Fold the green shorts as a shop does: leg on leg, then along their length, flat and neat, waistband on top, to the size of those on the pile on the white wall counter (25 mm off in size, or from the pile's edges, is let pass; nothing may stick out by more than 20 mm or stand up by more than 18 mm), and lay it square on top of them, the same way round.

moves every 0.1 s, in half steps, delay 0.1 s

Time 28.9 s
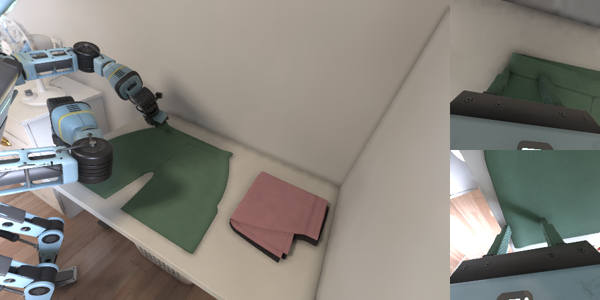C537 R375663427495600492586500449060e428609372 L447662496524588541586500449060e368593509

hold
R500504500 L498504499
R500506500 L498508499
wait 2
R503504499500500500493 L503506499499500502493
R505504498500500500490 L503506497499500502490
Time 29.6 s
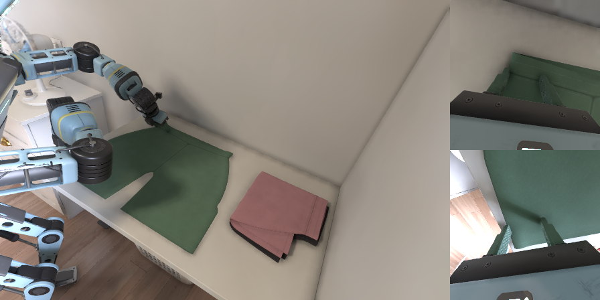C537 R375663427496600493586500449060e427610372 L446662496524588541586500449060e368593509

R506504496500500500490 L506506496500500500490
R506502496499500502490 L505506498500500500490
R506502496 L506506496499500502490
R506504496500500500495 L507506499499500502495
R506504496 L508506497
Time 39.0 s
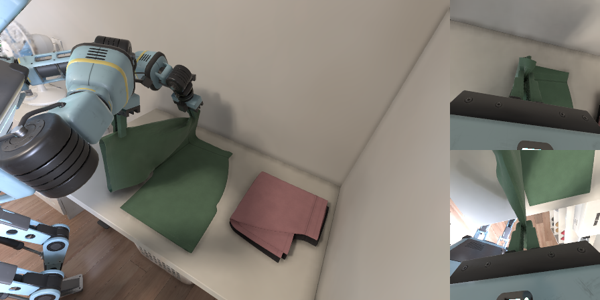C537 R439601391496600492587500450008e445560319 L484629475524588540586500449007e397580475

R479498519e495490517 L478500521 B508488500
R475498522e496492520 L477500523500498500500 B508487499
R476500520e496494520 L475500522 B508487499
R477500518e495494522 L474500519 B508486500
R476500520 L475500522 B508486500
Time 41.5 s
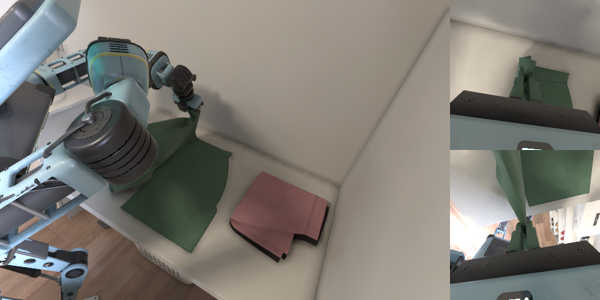C537 R440601392496600492587500450008e467554323 L484629475524588540587500450007e399579480

R485500511 L486500514 B505491500
R485500511 L486500512 B505492500
R486498512 L486500512 B504493500
R490500509 L489500511 B503494500
R491500507e491492507 L490498509 B503495500
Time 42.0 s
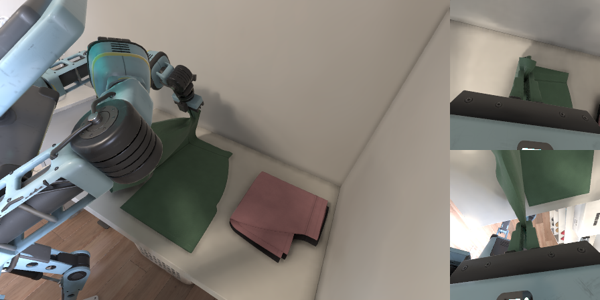C537 R440601392496600492587500450008e469554323 L484629475524588540586500450007e399580479

R492500508 L491498507 B503495500
R493498506 L492500508 B503496500
R494498504 L496502505 B502497500
L497500503
R497500503 L497500503 B501499500
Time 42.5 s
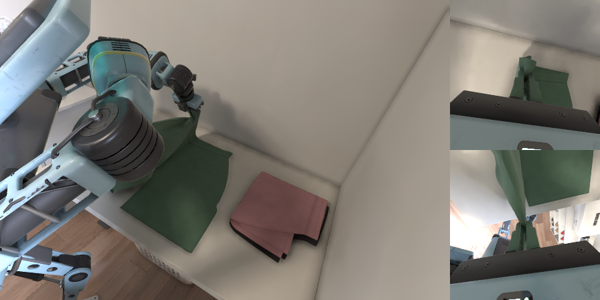C537 R440601392496600492587500450008e469553323 L484629475524588540586500450007e399580479

R497500501
hold
hold
hold
hold
L500500500
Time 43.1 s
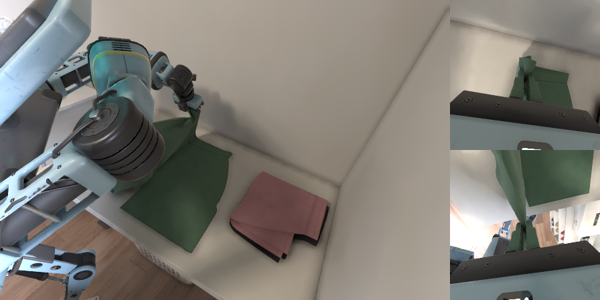C537 R440601392496600492587500450008e469553323 L484629475524588540587500450007e399580479

hold
hold
hold
hold
hold
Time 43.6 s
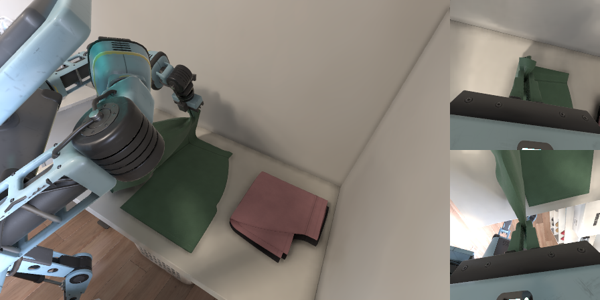C537 R440601392496600492587500450008e469553323 L484629475524588540586500450007e399580479

hold
hold
hold
R512504492 L509504495502500501500
R525508482503500503500 L515508489503500503500
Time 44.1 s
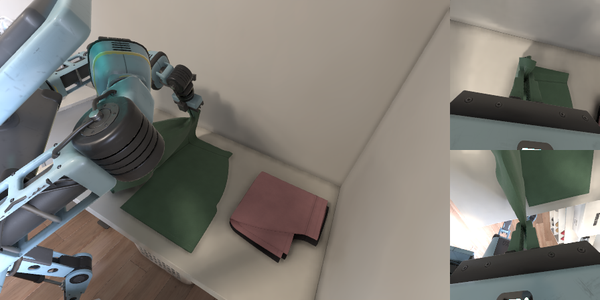C537 R440601392496600492587500450008e469553323 L484629475524588540587500450007e399580479

R539512475505502509500 L521510485504500506500
R546514472506500511500 L526508485506500507500
R549520471506500511500 L527510483505500509500
R549526471506500511500 L527512483506500511500
R550532469507500514500 L527516483506500511500
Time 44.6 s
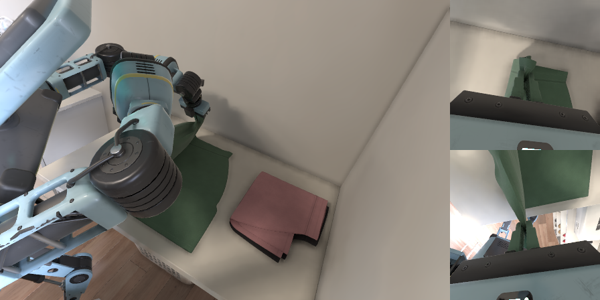C537 R452606385487599498586510450008e478559313 L491631471517588544586508450007e408580474

R550536469509500515500e533540442 L527520483506500511500
R550540469509500515500e528540442 L527522483508502512500
R546542472507500514500 L524522484509502510500
R546546474507500514500 L523522486507500509500
R543546475509500515500 L523522486506500511500
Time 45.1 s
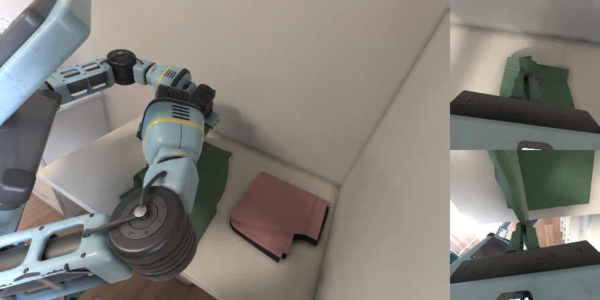C537 R465617376473596505584526451008e487571298 L498637466508586550584521451007e420582465

R543546475509500515500 L521524485508500512500
R544546473509500515500 L521524485508500512500
R543548475509500515500 L523524486508500512500
R540548476509502515500 L521526487508500512500
R537550479507502514500e502538468 L520526489507500509500
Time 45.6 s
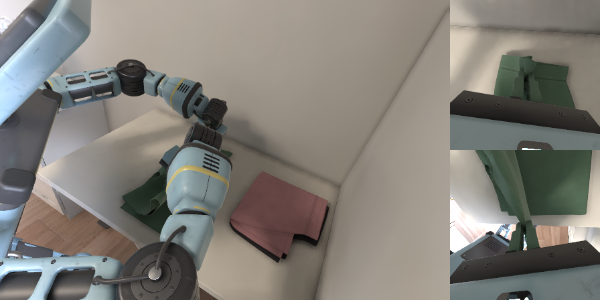C537 R477630369460591513579542454008e490585286 L504644462498583556581534453007e431586454

R534550480508500512500 L518524488507500509500
R531552483508500512500 L515526489507502509500
R527554483508500512500 L515528491507502509500
R523552486506500511500 L511528494505500509500
R518550488505500509500 L509526493503500508500
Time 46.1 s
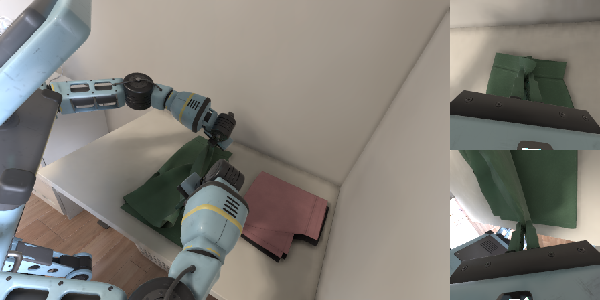C537 R486645364449584520572555458008e491597279 L508651459490579560577544455007e439592442

R512548492 L506524496503500503500
R509546495e498516499 L505524498502500501500
R505538498 L503520499
R503528499 L501516498
R501520498 L500510500
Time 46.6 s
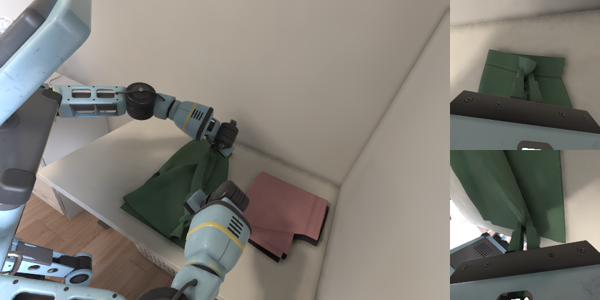C537 R489656363446582521571557459008e490604279 L510657459488578562576547456007e442597436

R501512498 L500506500
R500504500
L500502500
hold
R500500500
R500500500500500500511 L500500500500500500511
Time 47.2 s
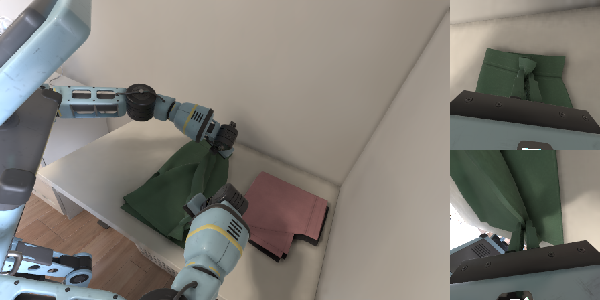C537 R489659362446582521571557459008e490606279 L510659458488578562576547456007e442598435

L500498500
R500498500500500500525 L500498500500500500520
R500496500 L500496500
R500494500500500500538 L500496500500500500514
R503492499 L503494499
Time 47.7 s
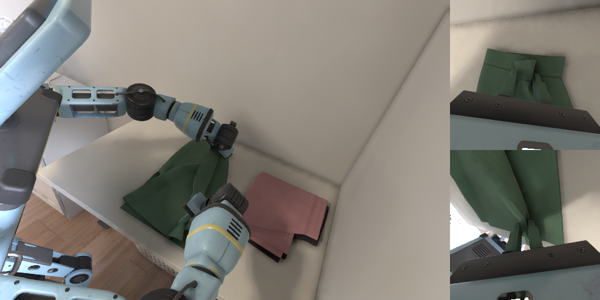C537 R489658362447582521571557459022e490605279 L510658458488578562576547456039e442598435

R506490496500500500526 L506494496500500500510
R511488494 L511490494
R516486492500500500505 L515488489500500500505
R522482488 L519482486
R526478485 L518478482
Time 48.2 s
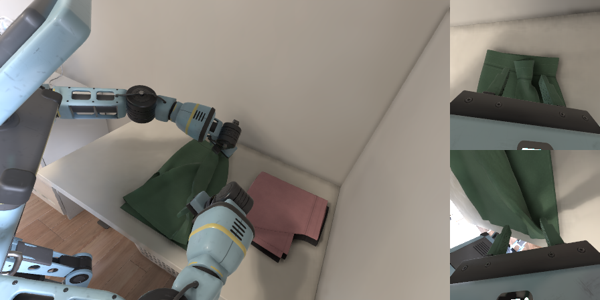C537 R492655361446582521571557459060e490604278 L513656457488578561576547455060e444598432

R526472485 L516468478
R523466486 L510460476
R517456490 L499452476
R512448492e503470499 L487448473
R506448496e501468498 L476450475
